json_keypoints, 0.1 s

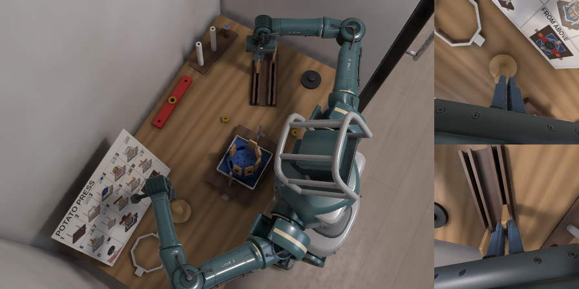R 432 -402 135, 0 1 -100, 88 47 0, 8. L 439 272 152, -1 1 -100, 51 -86 -1, 5. Base. Camera 97 436 1607, 19 -28 -94, -87 -50 -3
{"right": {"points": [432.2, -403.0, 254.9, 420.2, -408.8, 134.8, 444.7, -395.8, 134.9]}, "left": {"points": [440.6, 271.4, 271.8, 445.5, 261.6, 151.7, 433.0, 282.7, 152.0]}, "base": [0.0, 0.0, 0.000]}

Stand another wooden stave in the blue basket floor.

{"right": {"points": [429.5, -365.5, 276.9, 421.3, -374.3, 156.8, 439.5, -356.5, 156.9]}, "left": {"points": [440.7, 271.6, 271.7, 446.3, 260.6, 151.6, 432.4, 284.1, 151.8]}, "base": [-0.1, 0.0, 0.000]}
